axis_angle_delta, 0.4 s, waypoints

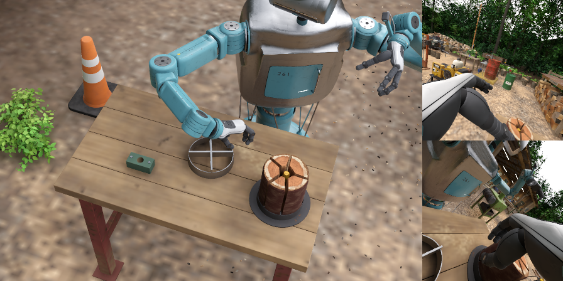R 506 -254 975, 0 25 -97, -29 93 24, 34, tips 15 24 124, 21 70 125, 4 74 125. L 465 138 1208, 30 -82 -49, -95 -29 -11, 96, tips 15 12 123, 21 -106 124, 4 -106 125. Base. Camera 1598 -474 2391, -61 7 -79, 8 100 3

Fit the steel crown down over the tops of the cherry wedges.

right position: -7.1 -6.7 -7.7; rotation: -0.02 -0.72 0.69 25.7; gripper: 3.7; thumb: 0.0 -0.3 0.0; index: 0.0 0.2 0.0; middle: 0.0 -0.1 0.0
left position: 0.0 0.0 0.0; rotation: 0.39 -0.21 0.90 0.1
base: 0.0 0.0 0.0
